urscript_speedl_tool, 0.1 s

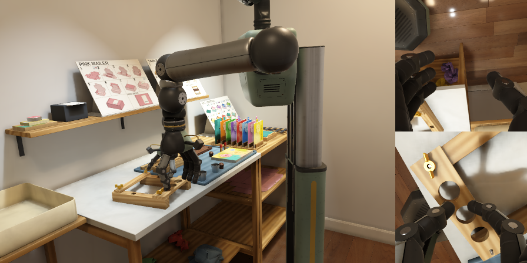R -157 456 1243, -16 98 -5, -61 -6 79, 15, tips 0 -17 145, 23 102 129, 0 16 146, -23 100 131. L -72 324 850, 0 100 0, -71 0 -70, 66, tips 0 43 145, 23 -41 147, 0 -41 147, -23 -41 147. Base. Camera 560, -1 21 98, 100 6 0

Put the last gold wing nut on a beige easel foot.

speedl(in_tool([-0.184, 0.208, -0.016, -0.08, -0.08, 0.89]), a=5) # right
rq_move(224) # right
set_thumb([0.000, 0.000, 0.000]) # right
set_index([0.000, 0.000, 0.000]) # right
set_middle([0.000, 0.000, 0.000]) # right
set_ring([0.000, 0.000, 0.000]) # right
speedl(in_tool([0.000, 0.000, 0.000, 0.00, 0.00, 0.00]), a=5) # left
rq_move(122) # left
set_thumb([0.000, 0.000, 0.000]) # left
set_index([0.000, 0.000, 0.000]) # left
set_middle([0.000, 0.000, 0.000]) # left
set_ring([0.000, 0.000, 0.000]) # left
set_base([0.000, 0.000, 0.00])
